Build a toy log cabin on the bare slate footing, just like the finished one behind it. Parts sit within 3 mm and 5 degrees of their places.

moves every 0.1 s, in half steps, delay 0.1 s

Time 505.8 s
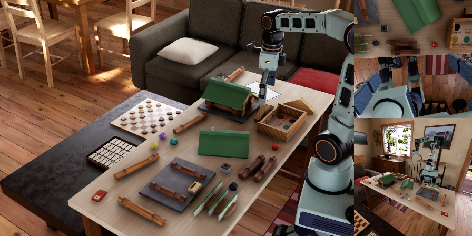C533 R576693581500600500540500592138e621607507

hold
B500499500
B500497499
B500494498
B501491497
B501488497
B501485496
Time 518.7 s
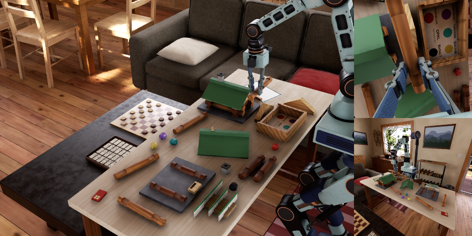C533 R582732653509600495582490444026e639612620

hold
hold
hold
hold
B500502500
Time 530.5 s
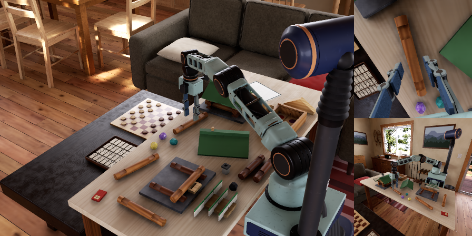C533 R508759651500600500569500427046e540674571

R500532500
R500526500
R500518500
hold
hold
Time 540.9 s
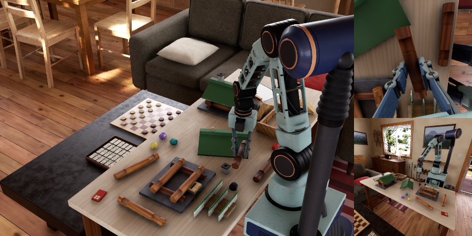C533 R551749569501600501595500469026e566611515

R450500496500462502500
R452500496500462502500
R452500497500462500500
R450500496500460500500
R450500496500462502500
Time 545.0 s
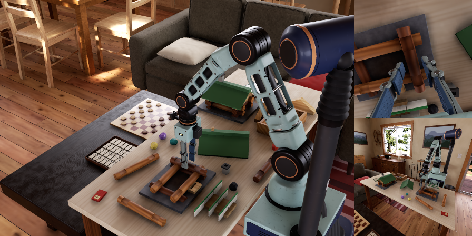C533 R505751565500600503553498585040e550618522

R556472501497468497500
R560490502497466497500
R562500501497464495500
R562500501495464497500
R564502501495464497500
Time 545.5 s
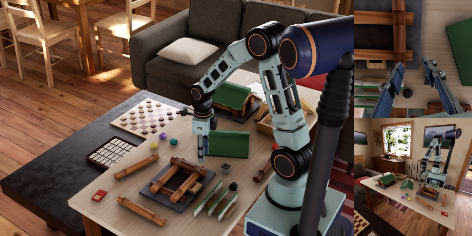C533 R521748565502600500523500597043e560614520

R562502501497464497500
R562502501497462497500
R562502501495464497500
R562502501495464497500
R562502501495464497500
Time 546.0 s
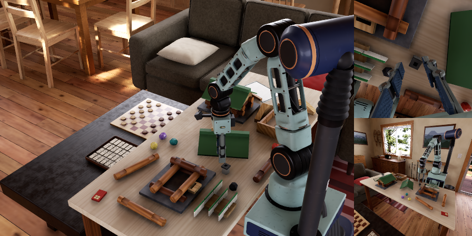C533 R539748566505600497485503599043e567612519

R562502501495464497500
R564502501495464497500
R562502501495464497500
R562502499495464497500
R562502501495464497500
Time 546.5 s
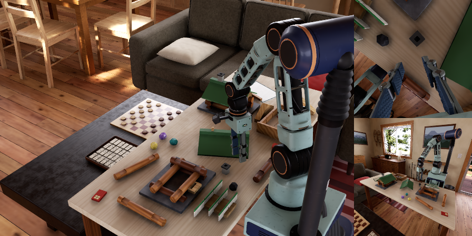C533 R555749566507600495456508589043e572611518

R562502501496464499500
R562502501494464500500
R562502501494464500500
R560504502494464500500
R556510501496468499500
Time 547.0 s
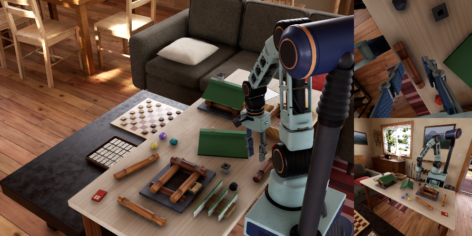C533 R573750566509599492427512567043e577611519

R543518500496476499500
R529524499498484499500
R513518501500492498500
hold
hold
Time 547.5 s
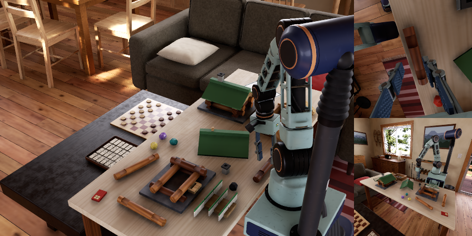C533 R578754566511599492420514559043e578612523

hold
R499518502
R499536504500498500500
R499542504
R500536502
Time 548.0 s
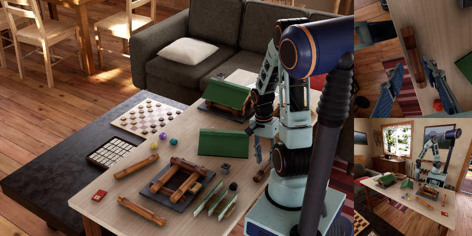C533 R578761567511599492420514558043e577614529

R500534500
R500530500
R500518500
hold
hold
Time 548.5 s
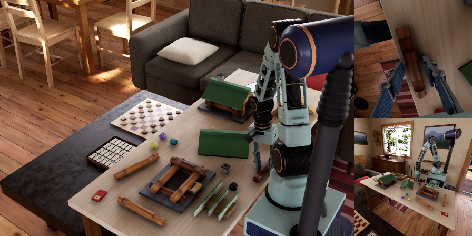C533 R578766567511599492420514558043e576617535

R500498500500500500474
hold
hold
hold
hold
hold
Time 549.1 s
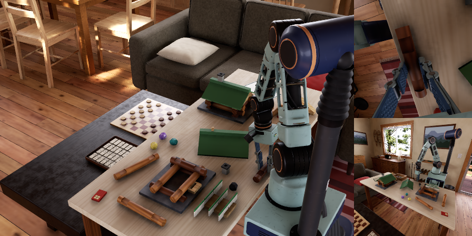C533 R578766567511599492420514558026e576617535

hold
hold
R500474500
R496446499500502500500
R485424498500506500500
R468418498500514500500
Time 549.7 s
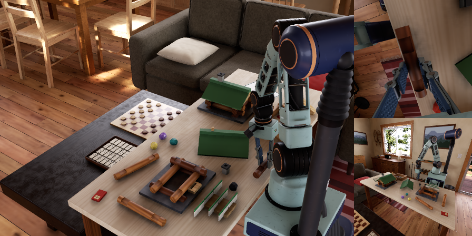C533 R577756567511599492421514560026e577613525

R445444493500524502500
R423474488502534501500
R413492482502538501500
R412496477502538501500
R416496469501538504500
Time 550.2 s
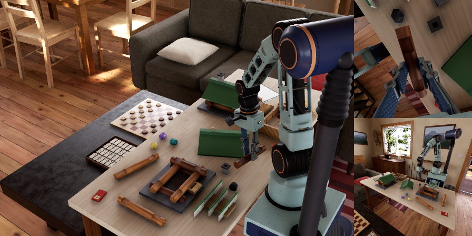C533 R555747562508599492445511583026e574611516

R420496466501538504500
R423494463500540502500
R423496463500540502500
R421498466499538504500
R421498470499538502500
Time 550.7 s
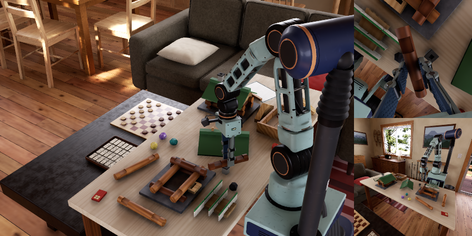C533 R534746553503600490478510597026e569610514

R420500475499538502500
R418502475499538502500
R417502473499538502500
R419504473499538502500
R420506475499538502500
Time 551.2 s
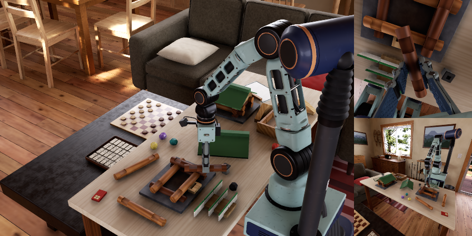C533 R512747545498599489513511599026e561612516

R420506475499538502500
R418504475499540502500
R417506473499540502500
R422508476497536503500
R426512477497534503500
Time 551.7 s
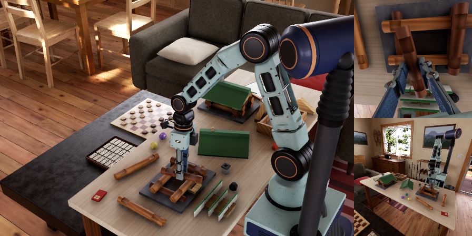C533 R490749538494599489546513588026e551616518

R444520483498526500500
R465526490498516500500
R484518496499508502500
hold
R502500500
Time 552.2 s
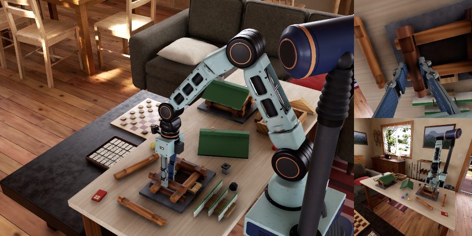C533 R484753536492599488555514582026e544619519

hold
R500502500
R500510500500498500500
R500520500499498502500
R500524500
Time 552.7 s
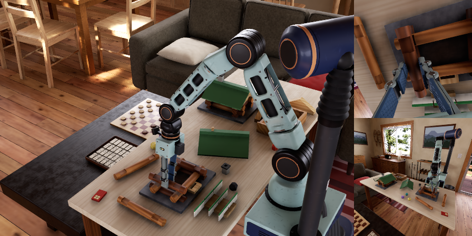C533 R484756536491599488554515582026e543620521

R500520500
R500516500
R500512500e497506511
hold
hold
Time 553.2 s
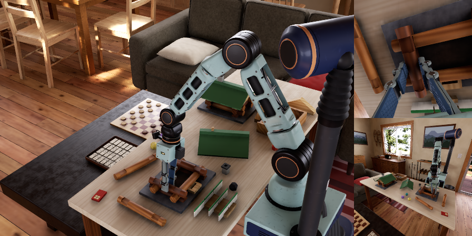C533 R484759536491599487555515582026e542622523

R500502500500500500514
hold
hold
hold
R500500500
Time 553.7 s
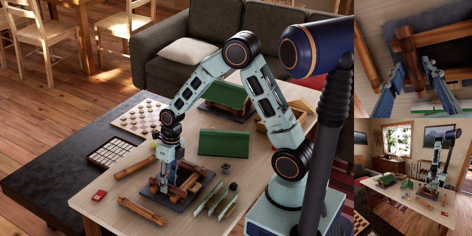C533 R484759536491599487555515582041e541622523

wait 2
R500476502
R500452506502496500500
R490442517502486501500
R480452526504476501503
R472472536506470500500
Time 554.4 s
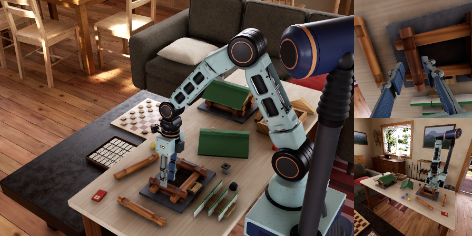C533 R481749540491599489546514587042e546619521

R468492539506466500500
R468502539504464501500
R466502539506464500500
R466502539506464500500
R466504539506464500500
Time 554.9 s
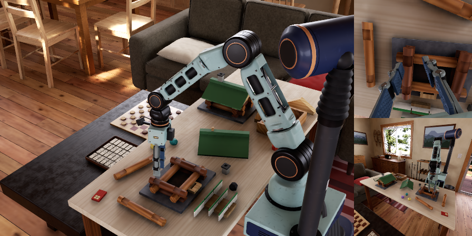C533 R474748549494599491518509598044e540624527

R469504541506464500500
R468502539506464500500
R468502539506464500500
R468504539506464500500
R468504539504464499500
